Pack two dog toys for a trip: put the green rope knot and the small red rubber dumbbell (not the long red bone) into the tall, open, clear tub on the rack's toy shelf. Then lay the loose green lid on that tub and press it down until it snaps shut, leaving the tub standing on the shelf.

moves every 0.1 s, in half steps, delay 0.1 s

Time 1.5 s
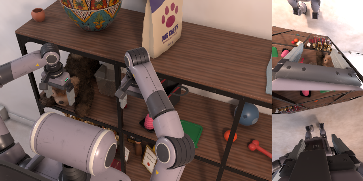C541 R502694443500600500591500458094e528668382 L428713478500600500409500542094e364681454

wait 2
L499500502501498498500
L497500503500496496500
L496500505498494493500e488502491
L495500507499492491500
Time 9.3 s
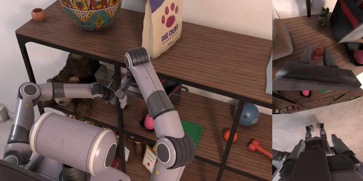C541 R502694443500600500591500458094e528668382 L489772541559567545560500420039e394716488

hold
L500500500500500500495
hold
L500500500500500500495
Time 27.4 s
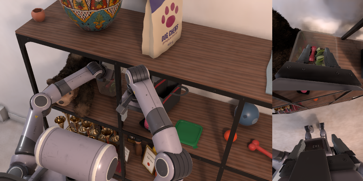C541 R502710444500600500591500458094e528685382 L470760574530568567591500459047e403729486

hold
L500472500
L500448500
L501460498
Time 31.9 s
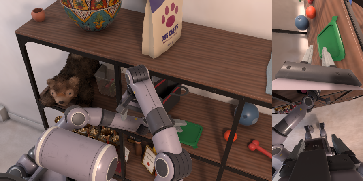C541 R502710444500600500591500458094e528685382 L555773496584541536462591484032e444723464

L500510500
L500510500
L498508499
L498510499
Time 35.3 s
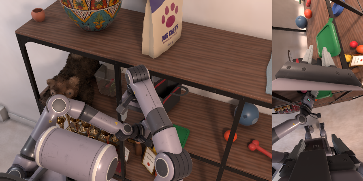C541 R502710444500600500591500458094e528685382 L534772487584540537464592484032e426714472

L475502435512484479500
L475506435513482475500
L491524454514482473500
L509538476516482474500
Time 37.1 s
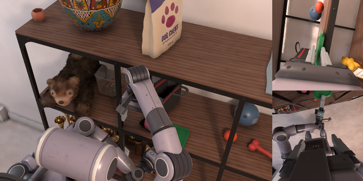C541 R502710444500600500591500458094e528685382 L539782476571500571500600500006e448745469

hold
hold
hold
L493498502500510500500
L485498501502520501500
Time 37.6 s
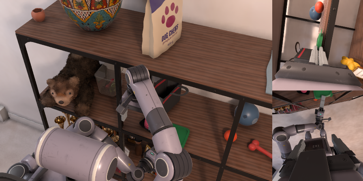C541 R503710444500600500591500458094e528685382 L539782476571500570500600500006e448745469

L478500501502528501500
L478502502500532500500
L480502503500526500500
L487504501500518500520
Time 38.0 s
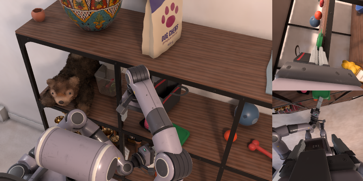C541 R502710444500600500591500458094e528685382 L534782477584500554500600501006e439740476

L494504500500510500500
hold
hold
hold
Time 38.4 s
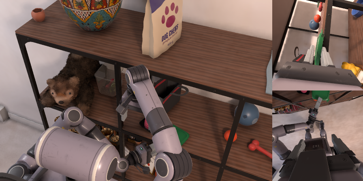C541 R502710444500600500591500458094e528685382 L533782477588500548500600500026e435739478

hold
L502500501500498500500
L502500501500490500500
L502498501500480500500
L502498501500472500500
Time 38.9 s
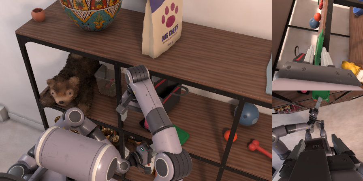C541 R502710444500600500591500458094e528685382 L533782477585500553500600500026e436740477

L499500502500466500500
L500500500500468500500
L500500500500476500500
L498500499500486500500
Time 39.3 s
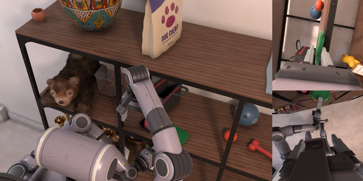C541 R502710444500600500591500458094e528685382 L534782477571500571500600500026e444743472

hold
hold
hold
L504502506
L507504509498500499474
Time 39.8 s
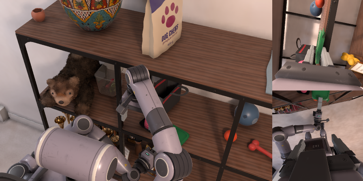C541 R502710444500600500591500458094e528685382 L533782477568500574500600500026e446744471

hold
hold
hold
hold
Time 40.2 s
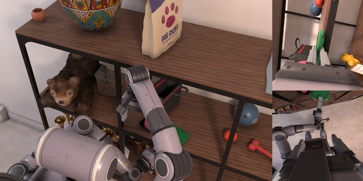C541 R502710444500600500591500458094e528685382 L534783478568500574500600500006e446745471

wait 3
L499498502
L496486500
L493476497
L489472494
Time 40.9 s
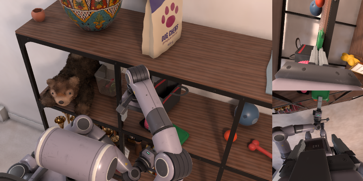C541 R503710444500600500591500458094e528685382 L534781478568500574500600500006e445744471

L491474495
L494482498
hold
hold
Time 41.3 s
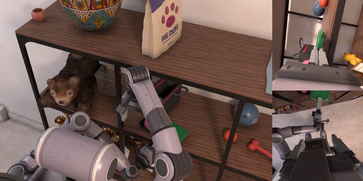C541 R502710444500600500591500458094e528685382 L532776477568500574500600500006e443740472

hold
L493472497500512500500
L483442494502524501500
L472428494503532497500
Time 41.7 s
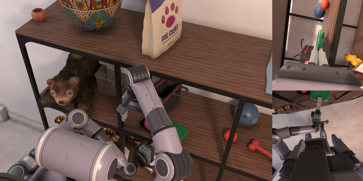C541 R503710444500600500591500458094e528685382 L531772477572500569500600500006e441738473

L467428492504534495500
L458432493505534493500
L446438491507534488500
L430454487509530482500
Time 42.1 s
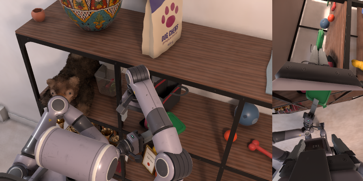C541 R503710443500600500591500458094e528685382 L522756475587494548505600503006e423726480

L416468484511526476500
L406482484511518470500
L398494488512510468500
L397504491513502466500
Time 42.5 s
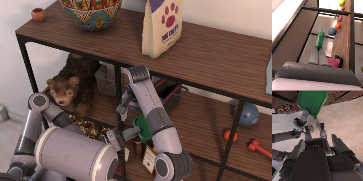C541 R502710444500600500591500458094e528685382 L503750471591474532524597509006e401728486

L395510495511496466500
L394512505511490466500e434578512
L392512515512484468500e414594502
L395506531511478470500e400596488
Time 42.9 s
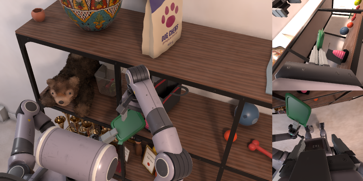C541 R503710444500600500591500458094e528685382 L479752471580450532546586519006e386742490

Re499500502 L400500546511474476500e393580471
L411494563510470485500e403544462
L425488577506466489500e425514466
L442484592501466498500e445490471
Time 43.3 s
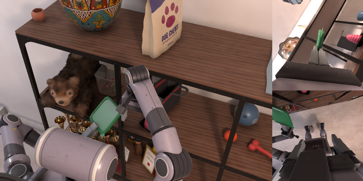C541 R502710444500600500591500458094e528685382 L458751483564436542553577536006e363758484

L458484602496468505500
L478484605490472511500
L494488607481474516500
L507492603475478521500
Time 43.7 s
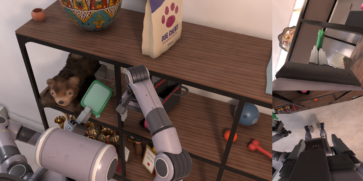C541 R502710444500600500591500458094e528685383 L450747505556441559540581543006e353755478

L513494597473482522500e502466501
L516496589473484522500e509460505
L519496582473486522500e521454508
L516498576471486521500e523452506
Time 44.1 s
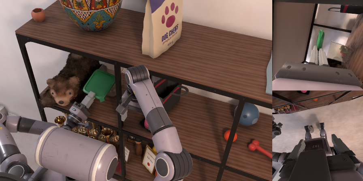C541 R502710444500600500591500458094e528684382 L453746526554464576521593530006e354748478

L513498573469486520500
L515498574470486519500
L518500577472486517500
L523506575478490513500
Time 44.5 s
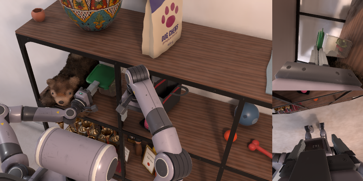C541 R502710444500600500591500458094e528685383 L456745545547492588504600507006e362736481

L524508567485494507500
L517506540492498504500
L508504512
hold
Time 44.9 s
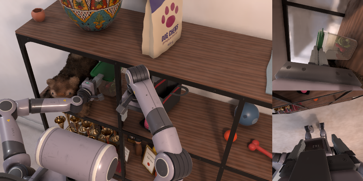C541 R503710444500600500591500458094e528685382 L459746555545500589500600500006e367734483

hold
hold
hold
hold
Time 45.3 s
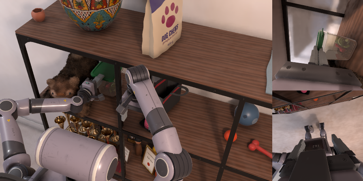C541 R502710444500600500591500458094e528685383 L460746554545500589500600500006e368734483

hold
hold
hold
hold
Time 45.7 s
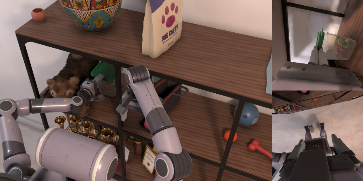C541 R502710444500600500591500458094e528685383 L460746554545500589500600500006e368734483

L502508505500498500500
L505518510500496500500
L505520508
L503516503500498500500
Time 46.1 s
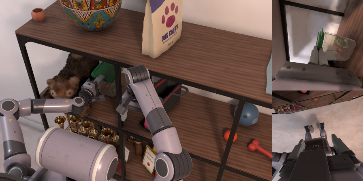C541 R503710444500600500591500458094e528685383 L460749556544500590500600500006e369734484

L500508500
hold
hold
hold
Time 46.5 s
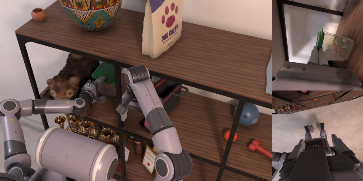C541 R502710444500600500591500458094e528685383 L460750556543500590500600500006e370735484

hold
L500502500
L500506500
L500508500
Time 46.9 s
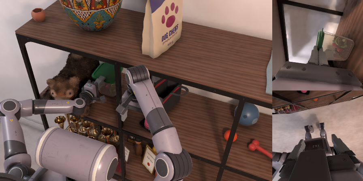C541 R502710444500600500591500458094e528685383 L460751556543500590500600500006e370735484

L500508500
L500508500
L500500500
hold
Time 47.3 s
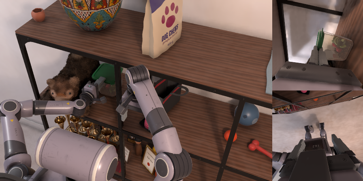C541 R502710443500600500591500458094e528685383 L460752556543499590501600501006e370736485

hold
hold
hold
hold
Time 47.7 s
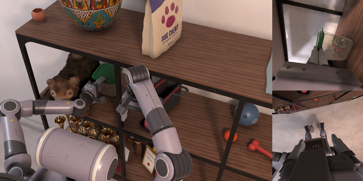C541 R502710444500600500591500458094e528685383 L460752556543500590500600500006e370736484

L500500500500500500520
hold
hold
hold
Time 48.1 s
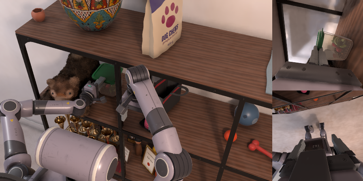C541 R502710444500600500591500458094e528685383 L460752556543500590500600500008e370736484

hold
hold
hold
L495498485
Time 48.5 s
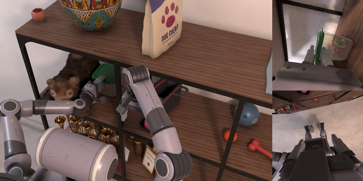C541 R502710444500600500591500458094e528685383 L460752556543500590500600500026e370736484

L486496469
L484484473500496500500
L488472485500490500500
L496478494
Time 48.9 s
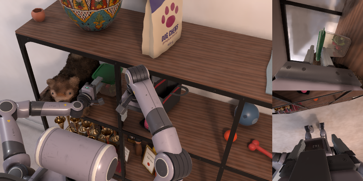C541 R502710444500600500591500458094e528685383 L458749551541500591500600500026e367735483

L501490498
L499498502500498500500
hold
hold
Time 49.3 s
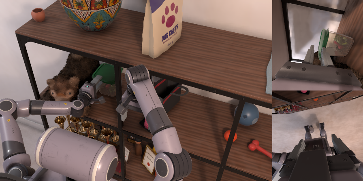C541 R502710444500600500591500458094e528685383 L458747550539500592500600500026e368733483

hold
hold
hold
hold
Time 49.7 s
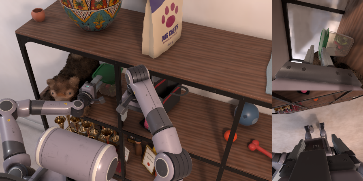C541 R502710444500600500591500458094e528685383 L458747551539500592500600500026e368733483

hold
L502502507500502500500
L503502514
L505500517
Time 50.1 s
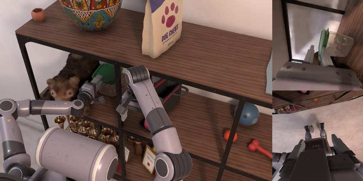C541 R502710444500600500591500458094e528685383 L458747552540500592500600500026e368734483

L507500515
L507502515
L505502515
L504500512
